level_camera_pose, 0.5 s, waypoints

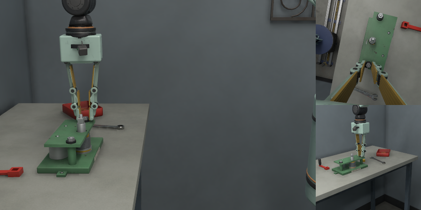R -229 330 1203, 0 100 0, -100 0 -8, 26. Base. Camera 440, 0 25 97, 100 0 0
R443582551500600500400500492026 B500500500

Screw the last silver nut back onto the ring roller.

R443582551500600500420500440010
